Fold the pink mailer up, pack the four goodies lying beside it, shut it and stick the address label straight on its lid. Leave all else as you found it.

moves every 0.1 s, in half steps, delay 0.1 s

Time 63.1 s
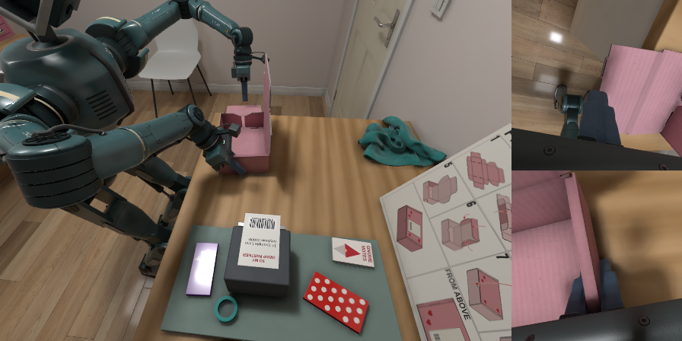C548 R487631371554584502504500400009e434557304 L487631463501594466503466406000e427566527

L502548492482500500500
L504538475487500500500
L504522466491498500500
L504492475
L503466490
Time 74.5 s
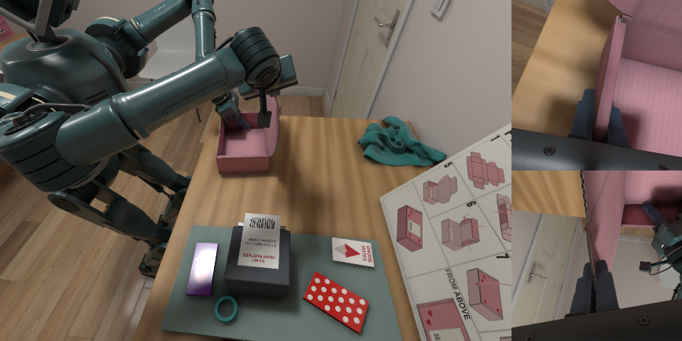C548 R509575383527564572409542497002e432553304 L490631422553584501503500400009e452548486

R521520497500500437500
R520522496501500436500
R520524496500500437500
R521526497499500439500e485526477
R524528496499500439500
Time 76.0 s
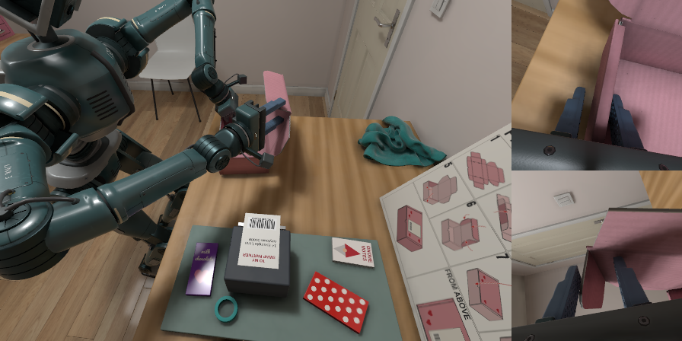C548 R511584376569506572493600499045e418570286 L489628423554584502504500400028e451546487

R458488463485506530500 L485432504500500509500
R466494470483506534500 L484436501499500511500
R470496470483508534500 L485440504498500513503
R465498462480510539500e462446501 L485436508494492517500
R457494461477510547504e465450503 L484434519488482519500
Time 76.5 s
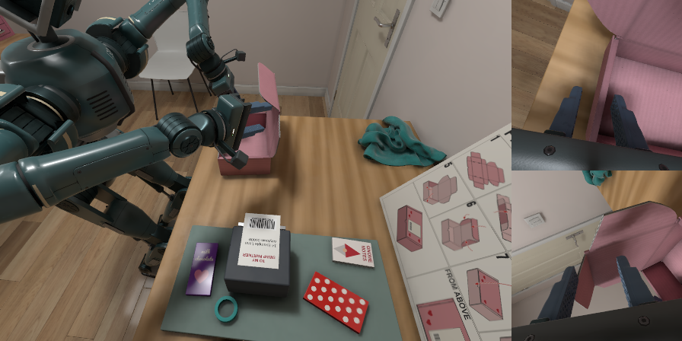C548 R500582366566539564462591484047e406550284 L485609424543590501507498400035e444538494

R452494458476510553500 L487440527481472520500
R453496456474512552500 L493450532477462520505
R453496459474512552500e498470517 L494456535475456519500
R452494458473512554504e510474521 L495456538473454518503e468502542
R453496456475510555500e515468528 L495458538473454518500
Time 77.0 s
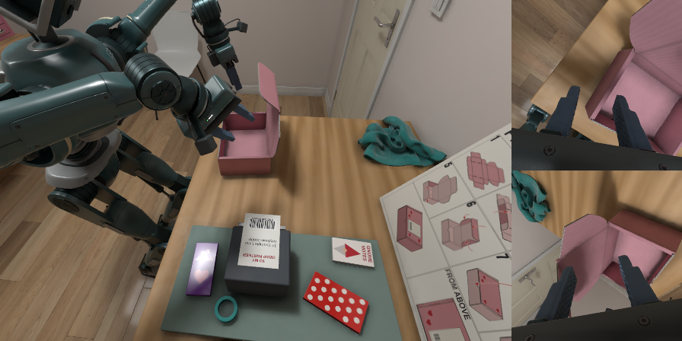C548 R486580354541581542421555472055e403541287 L482594433527596492543481412043e436538506

R457500456476510553503e520464532 L493458537473454518500
R460508446475514546500e519482521 L495458538473454518500
R462518432472518538503e511500505 L495458538473456518505
R469534413473520527500e501518489 L494456535475456519500
R477548399471522517503e490530475 L493456537475454519500
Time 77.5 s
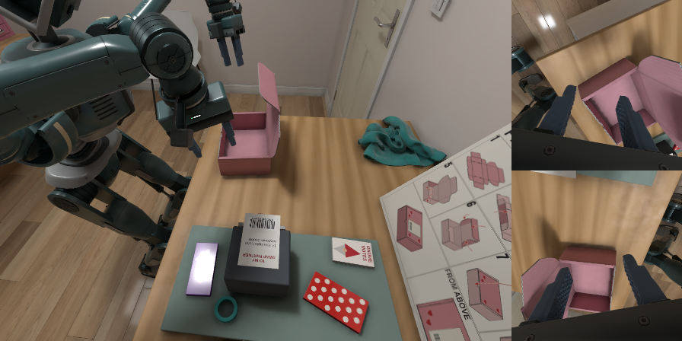C548 R476584336510598517404514477061e405538290 L480582444517596476579473446048e427541517

R480556392472522511500e487542469 L495462533477460515500
R482556393473522509504e487538473 L496470527480468513500
R484556394472524511500e488530479 L498482517489480508500
R483558395471524510500e495536479 L501492507496492503500
R486558420478518509500 L500500500
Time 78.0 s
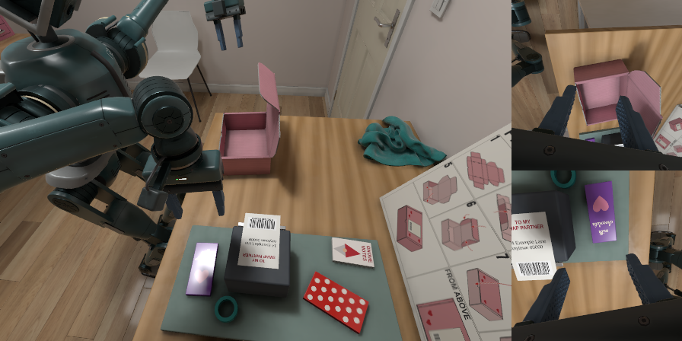C548 R471599307501599489400501498068e402548283 L479575450515593466593475472048e422543522

R491558446487512504500
R495538473493506501500
hold
R500502500
hold
hold
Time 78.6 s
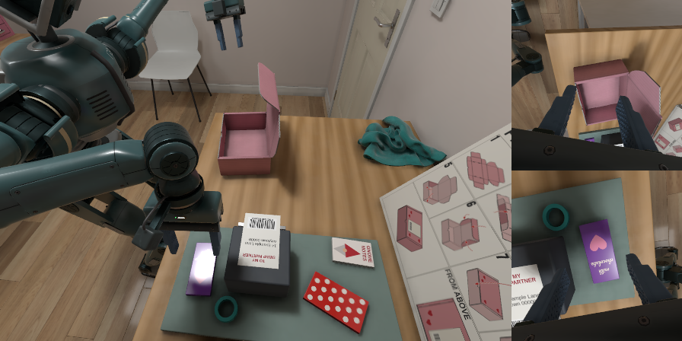C548 R470607300498598483400499503068e401552281 L479575450515593466593475472048e422543522

hold
R500498500
R497496501 L498498499
hold
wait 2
R499526502500498500497e501520494
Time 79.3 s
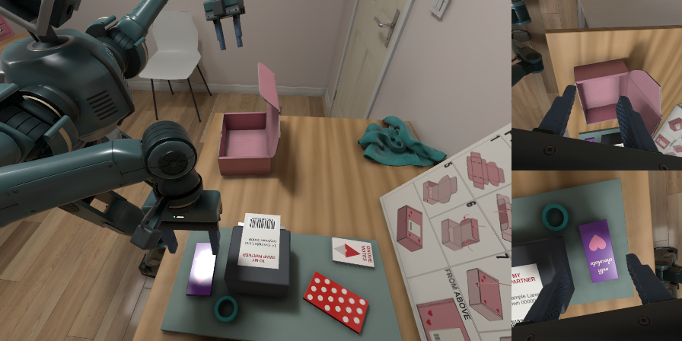C548 R469607300498598483400499503068e401552281 L479575450515593466593475472048e422543522

R498552504499498497500e499532488
R497568501499498497497
R499570502
R499566502500500500497e505532494
R500554500
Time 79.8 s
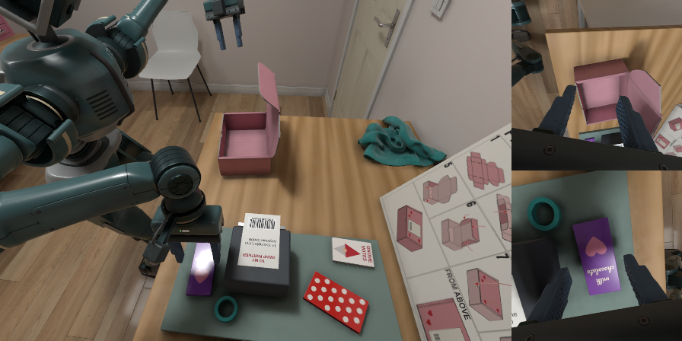C548 R469622300500598482400500502060e402560279 L479575450515593466593475471048e422543522

R499540497500500500497
R500526500
R500514500500500500497
hold
R500500500500500500497
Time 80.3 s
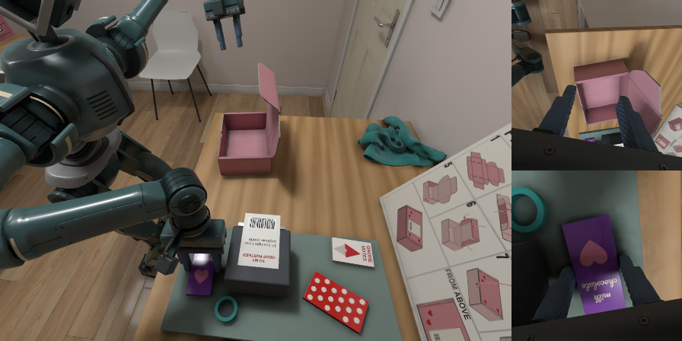C548 R469630300500598482400500502054e402563278 L479575450515593466593475472048e422543522

hold
R500500500500500500497
hold
hold
R500466500
R500430500
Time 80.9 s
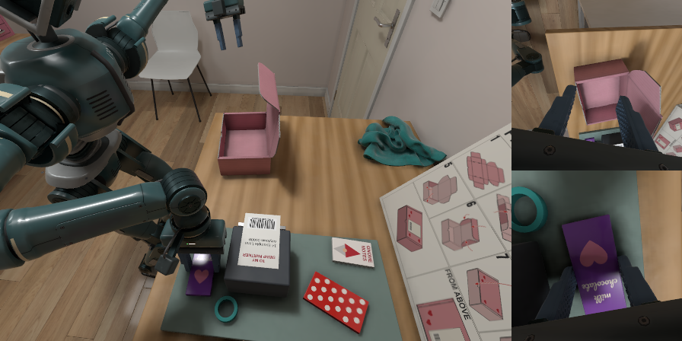C548 R469627300499598482400500502050e402562278 L479575450515593466593475471048e422543522

R499408502
R501402507502498501500
R508418529502484501500
R514446556500468500500e522466520
R521476584500454500500
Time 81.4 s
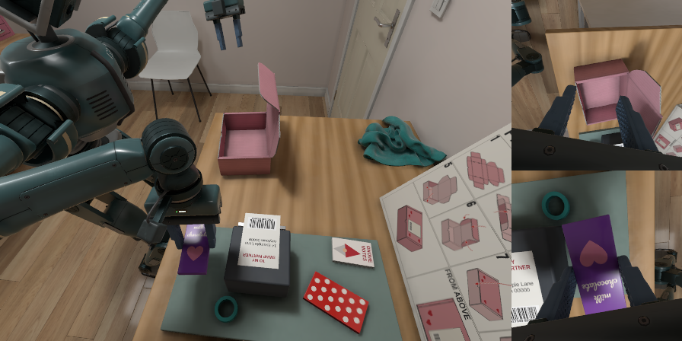C548 R470605306502599483401500489050e403555281 L479575450515593466593475471048e422543522

R523496601500446500500
R523508605499442502500
R525508606500440500500
R523506605501442498500e551484541
R523506607500442500500e553484546
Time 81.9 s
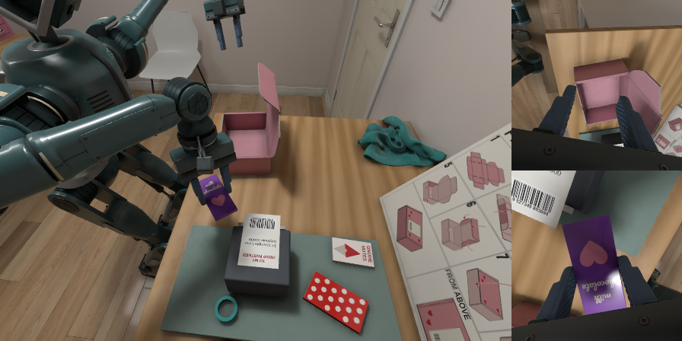C548 R476606335511598486421500439050e417550291 L479575450515593466593475471048e422543522

R524506608500440500500e555488552
R525508606502440501500e552494553
R525508606502442501500e552498557
R523506605501442498500e549500558
R524506604501442498500e548504562
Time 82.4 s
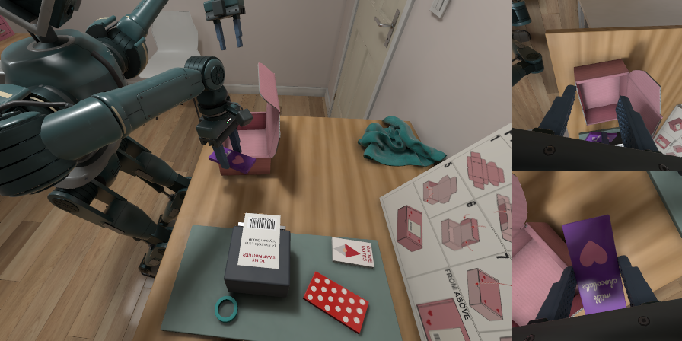C548 R483608365516598494467500406050e432548306 L479575450515593466593475471048e422543522

R523506598500444500500e545508563
R516506580500456500500e532506552
R513504555500470500500
R506500528502484501500
hold
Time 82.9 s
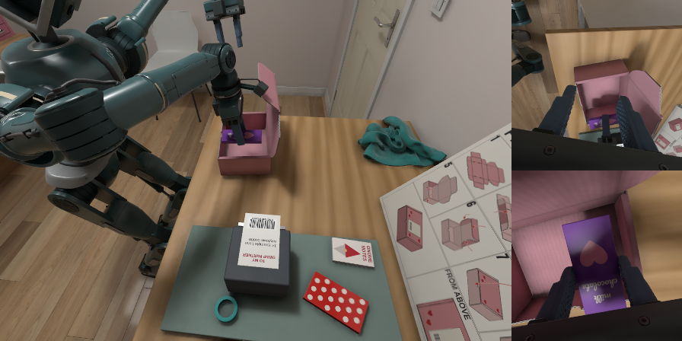C548 R487609384517599500503500400050e440550319 L479575450515593466593475472048e422543522

R500500500501500498500 L500500500
hold
hold
R508524506
R514548512
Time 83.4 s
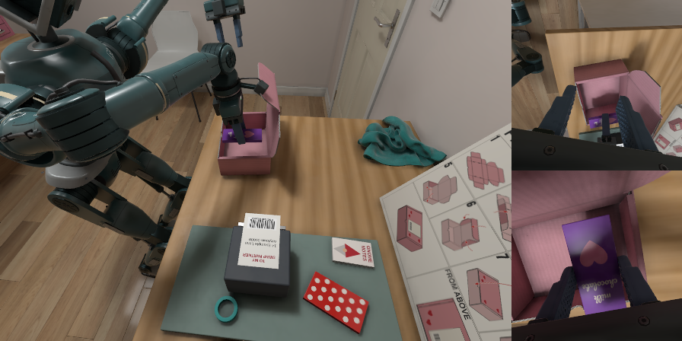C548 R487611384517598501503500400050e441551319 L479575450515593466593475471048e422543522

R513564511
R505568503
R500566500
R500558500
R500542500
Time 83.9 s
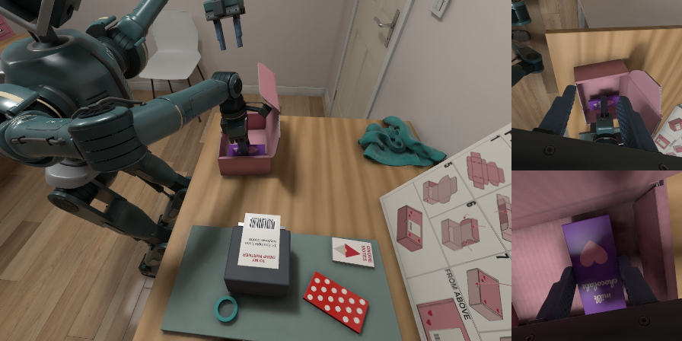C548 R489629386517599501502500400050e444559321 L479575450515593466593475471048e422543522

R498526499
R498512499
hold
R500500500
hold
R500500500500500500513
hold
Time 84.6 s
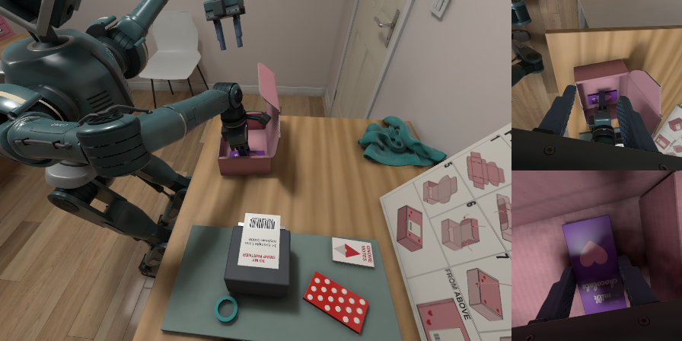C548 R489632386517598501502500400050e445561321 L479575450515593466593475471048e422543522

R500492500
R491466500
R482436500
R476414499e480450490
R474406489500502500500
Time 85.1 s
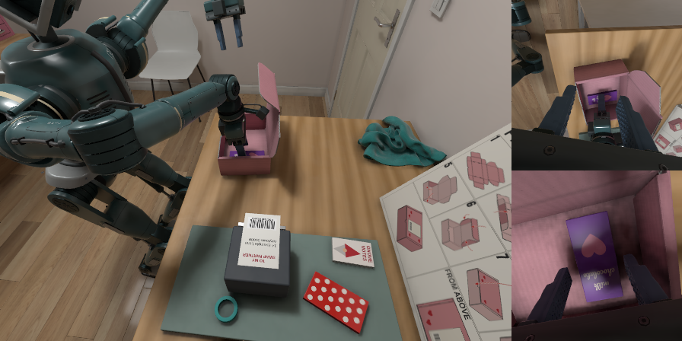C548 R486622386517598501503500400063e442554319 L479575450515593466593475471048e422543522

R478422462499518502500
R486448430499536502500
R493472403500550500500
R498488387500556500500
R501496382500558500500e453498441
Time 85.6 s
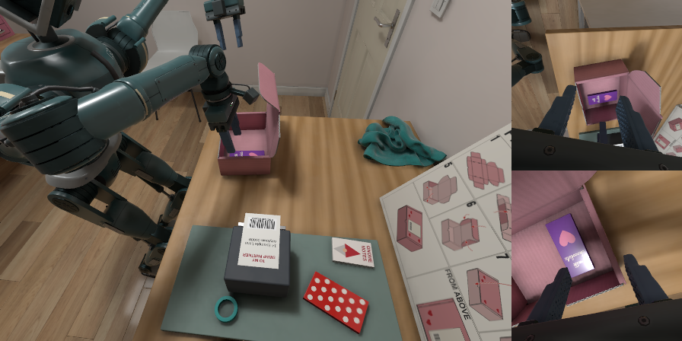C548 R482607368517598495473500404063e431548306 L479575450515593466593475471048e422543522

R501496382500560500500e452496447
R499494381499560502500
R501496382499558502500
R502496380498558499500
R500494379498560499500
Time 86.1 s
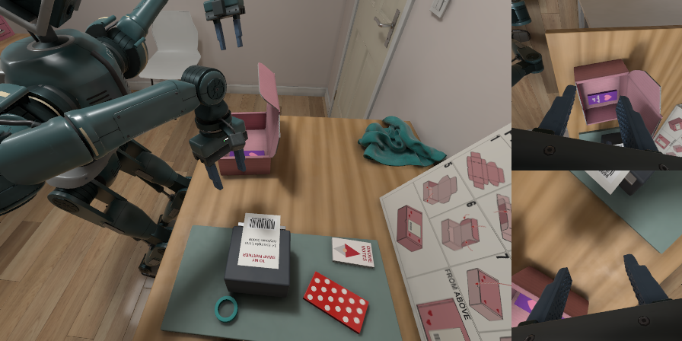C548 R483605335511599487425500434063e419550292 L479575450515593466593475472048e422543522

R500494384500558500500
R500496384500558500500e470504479
R500496384497558501500
R498494383498558499500
R498498387500558500500
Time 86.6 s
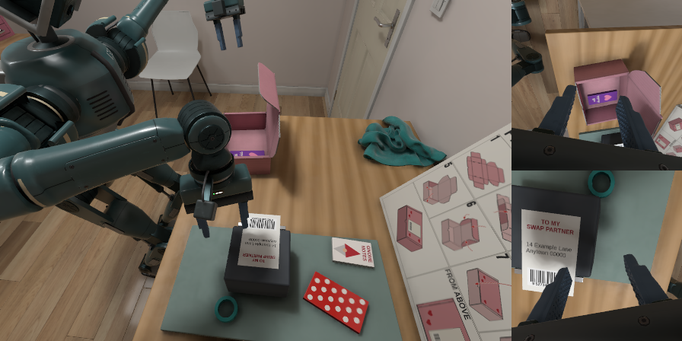C548 R483604302502599483401500485063e411553285 L479575450515593466593475472048e422543522

R500502397500556500500
R501516422497540501500
R501526449498522499500
R500520473498510499500
hold
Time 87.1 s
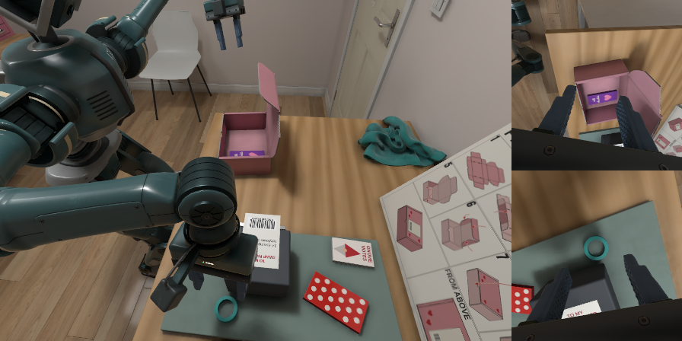C548 R483607281496599484403500523063e411556284 L479575450515593466593475472048e422543522

hold
hold
R503524504500498500497
R503550504
R502564501500500500497
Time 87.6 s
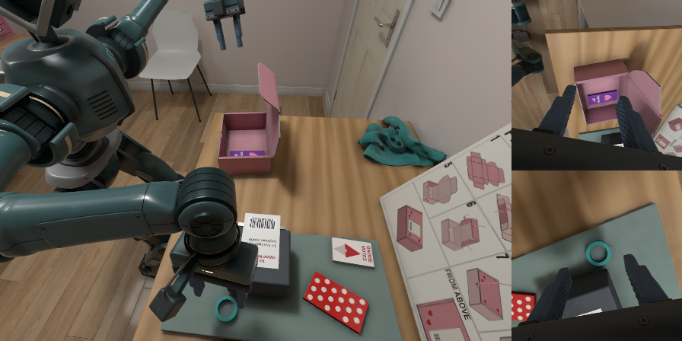C548 R483611281496598483403500523060e411558284 L479575450515593466593475472048e422543522

R502564501e504516497
R500560500500500500497e503512499
R500550500
R500536500500500500497
R500524500
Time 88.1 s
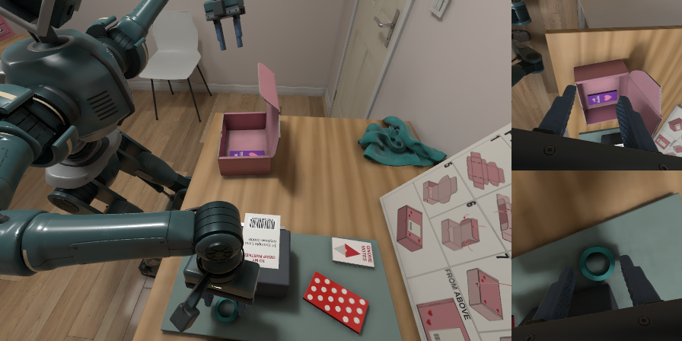C548 R483627281495598483403499523051e412562283 L479575450515593466593475472048e422544522

R500512500500500500497
hold
R500500500500500500497
hold
R500500500500500500497
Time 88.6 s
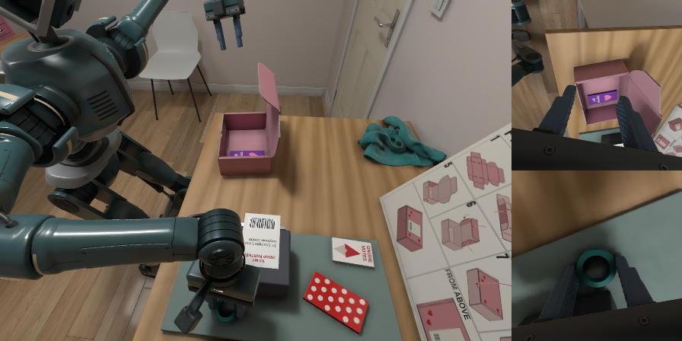C548 R483630281495598483403499523044e412563283 L479575450515593466593475471048e422544522

hold
hold
R501478494500500500497
R500454487
R499430488
R501416494
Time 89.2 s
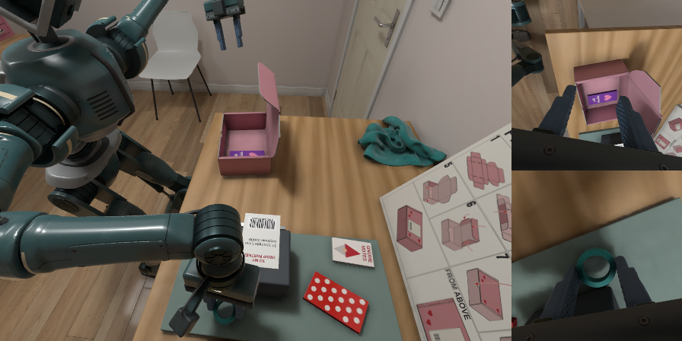C548 R483620279495598483403499523043e411560283 L479575450515593466593475471048e422544522

R503412508500496500500
R502418528500488500500
R503448562500470500500
R504486591500454500500e499482506
R506504606500446500500e507486508
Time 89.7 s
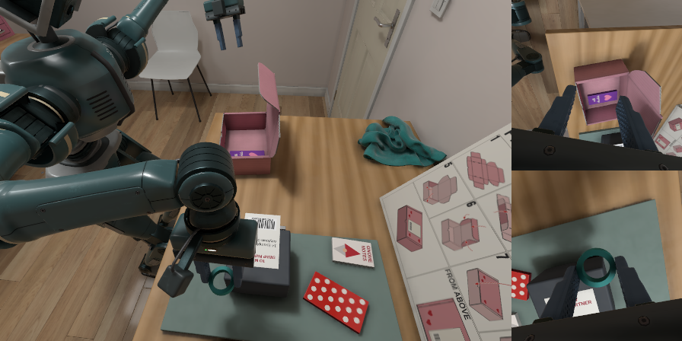C548 R484604291500598482400500501043e411554285 L479575450515593466593475471048e422544522

R506506610500444500500e514490512
R506508613502444501500e521490517
R505508612502444501500
R505506612502444501500
R506506613500444500500
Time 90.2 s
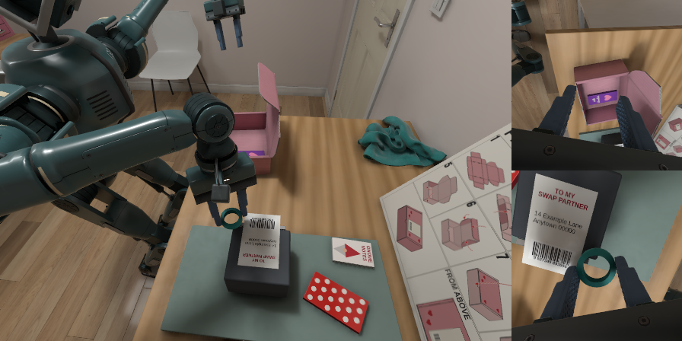C548 R485606322509598485414500449043e417551290 L479575450515593466593475471048e422543522

R506506610500446500500
R505506612502444501500e539488539
R506506610502446501500
R506506614500444500500
R505508612500444500500
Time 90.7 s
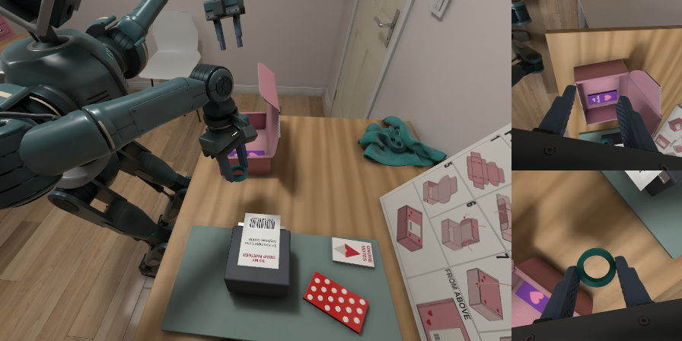C548 R486607353515598491452499412043e429549302 L479575450515593466593475471048e422543522

R504506609502446501500
R504506609502446501500e539498557
R505506603500450500500
R505504576501462498500
R501502547503476499500
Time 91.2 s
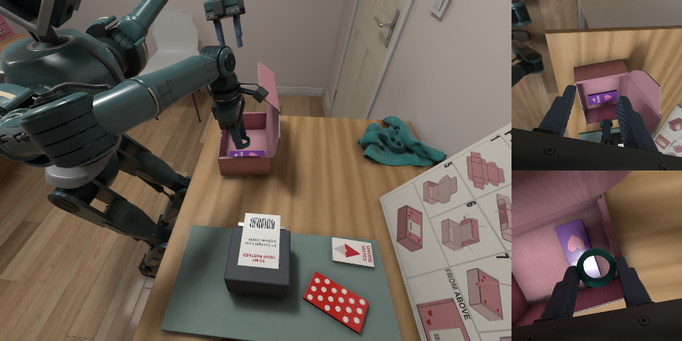C548 R487609381517599499498499400043e439549317 L479575450515593466593475472048e422543522

R500502522502488501500
hold
hold
hold
hold
R508520506
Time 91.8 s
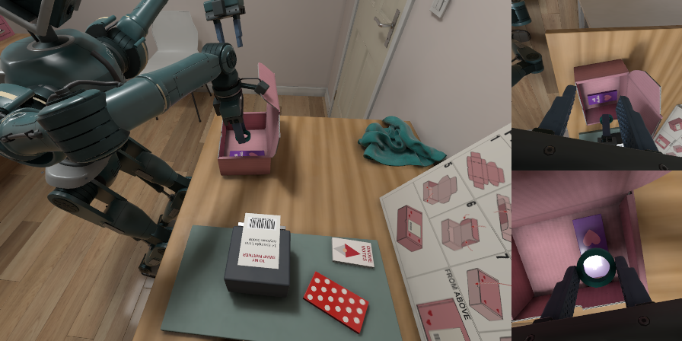C548 R487609384517599501503500400043e440550319 L479575450515593466593475471048e422543522

R516542512
R513558511
R504562504
R500560500
R498552499
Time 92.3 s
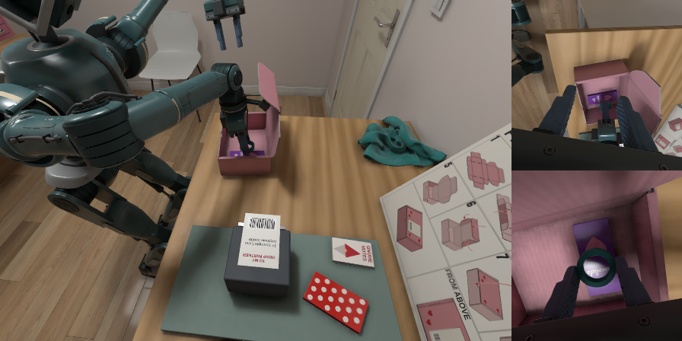C548 R489624386517599501503500400043e444557321 L479575450515593466593475471048e422543522

R498538499
R500524500e503504504
R500510500
hold
R500504500500500500500
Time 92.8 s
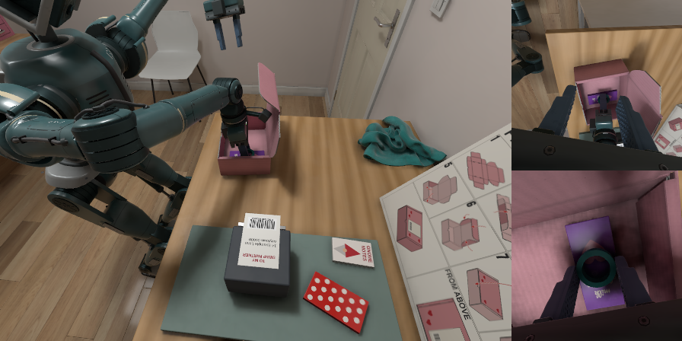C548 R489629386517599501503500400043e444559321 L479575450515593466593475471048e422543522

hold
R500504500500500500513
R500502500
R500496500
R491466500
R480438499
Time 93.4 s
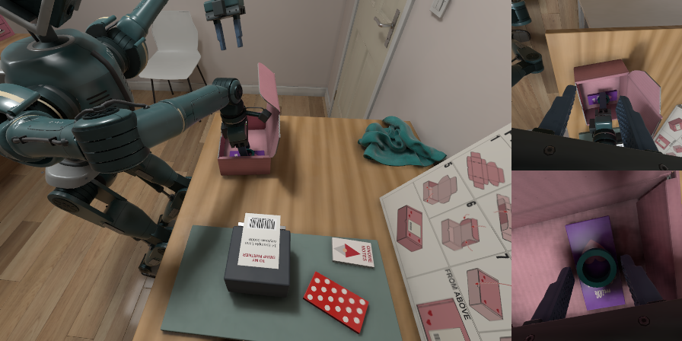C548 R488627386517599501503500400056e444558321 L479575450515593466593475472048e422543522

R473420496
R472412484500502500507
R479430452500510500500
R486454415499520502512
R493474394499524502500e450490430
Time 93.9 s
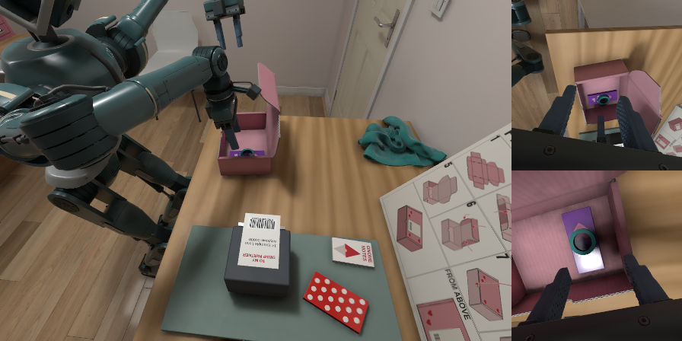C548 R482608375517598499495500400070e435549311 L479575450515593466593475471048e422543522

R497486385500526500507e446498429
R499492386500524500500e448508434
R502494385499524502500e447512440
R503496386499524502500e452514449
R507494383500526500500
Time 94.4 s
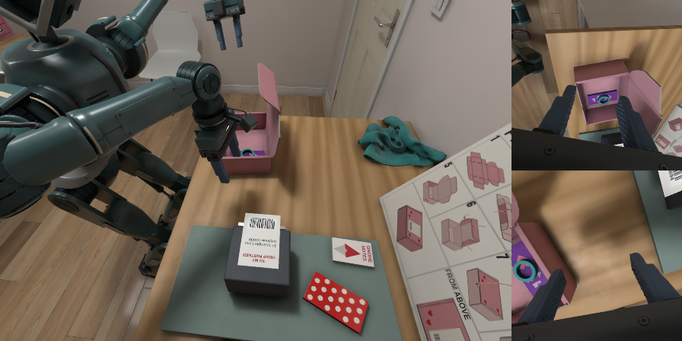C548 R483605343516599495472500404077e420551293 L479575450515593466593475472048e422543522

R511494385498526499500
R512496385497526501503
R514496386499524502500
R514496386500524500500e474512480
R514496386498524499500e478504487
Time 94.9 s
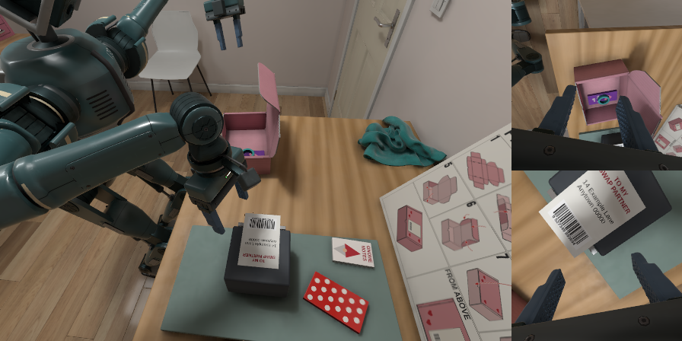C548 R486603311514599492449500414080e411556284 L479575450515593466593475471048e422543522

R514496386498526499500
R515496389498526499500
R515496389500524500500
R513496393500522500500
R512496403497520501500
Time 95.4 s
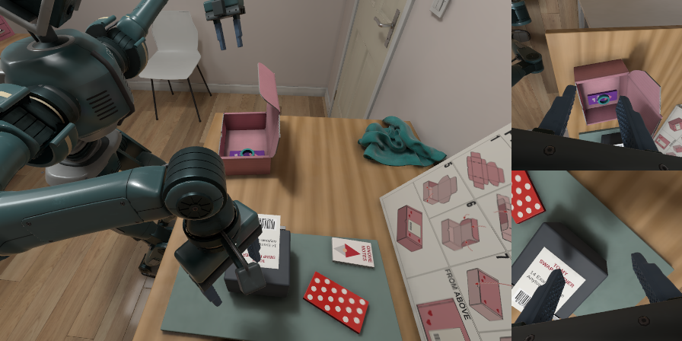C548 R491602280512599489431501428080e410558283 L479575450515593466593475472048e422543522

R510496431497516501500
R508498462498510499500
R504498482
hold
hold
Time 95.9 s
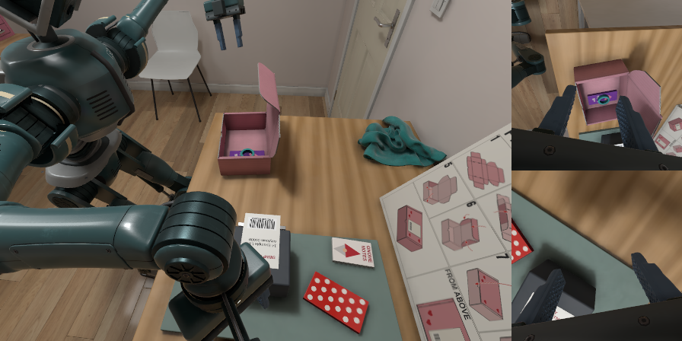C548 R492602269511599487425500434080e412558284 L479575450515593466593475471048e422543522

hold
B500498502
B502493510
B504486522
B505479532
B506473539
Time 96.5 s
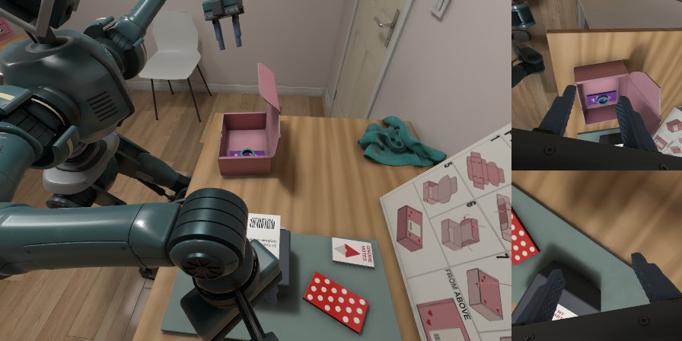C548 R499602271512598487428500431080e421558282 L478575451516593467594475476048e416543519

B508470544
B508469547
B508470547
B507472543
B506476537
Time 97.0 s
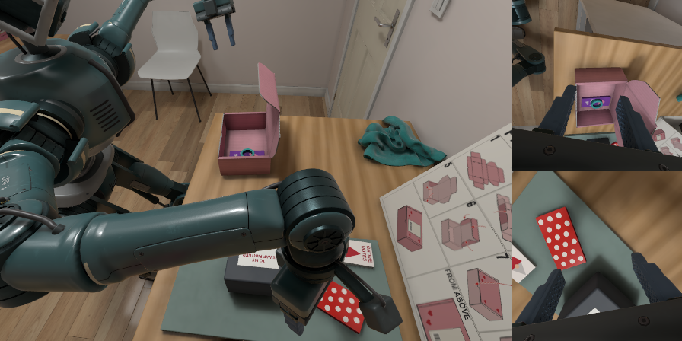C548 R524602279514598490441500419080e445558276 L472575452522593470597475492048e399543509

B505481528
B503488518
B501496508
hold
hold
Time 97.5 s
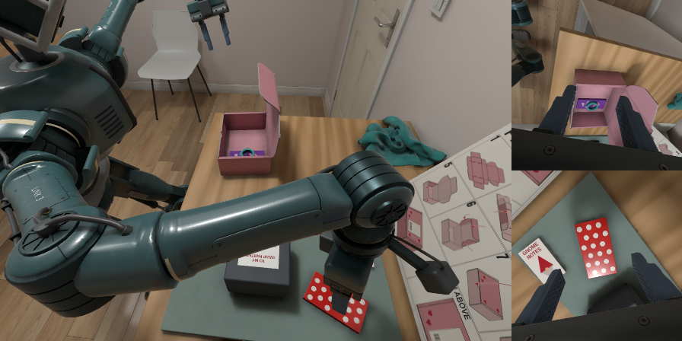C548 R535602284514599491447500415080e454558275 L469575453524593472597475500048e394543505

hold
hold
hold
hold
R503530499500500500497
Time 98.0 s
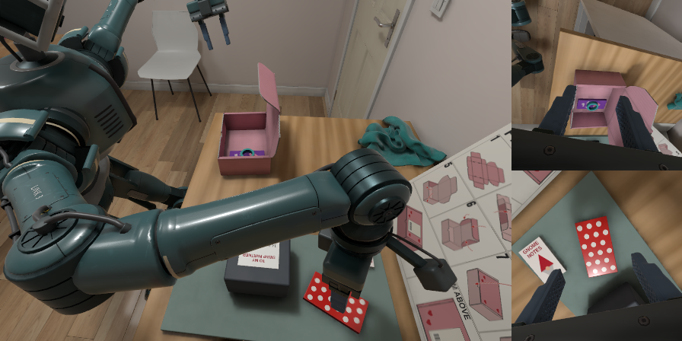C548 R535602284515598491447500415080e454558275 L469575453524593472597475500048e394543505

R504560500
R504578500
R504580500500498500497
R503576499
R503570499500500500497
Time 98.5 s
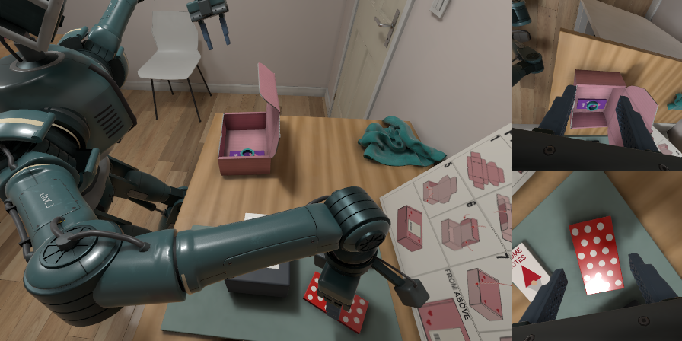C548 R536621284514599491448500415074e455566274 L469575453524593472597475500048e394543505

R503552499
R500534500501500498497
R499516502
R500504500500500500497
R500500500
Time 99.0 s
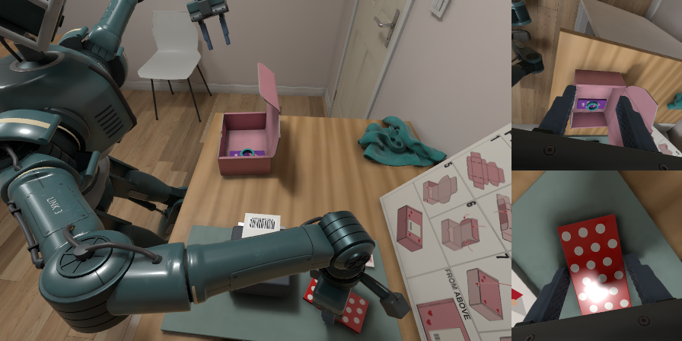C548 R536630284515598491448500415065e455569274 L469575453524593472597475500048e394543505

R500500500500500500497
hold
R500500500500500500497
hold
R500500500500500500497
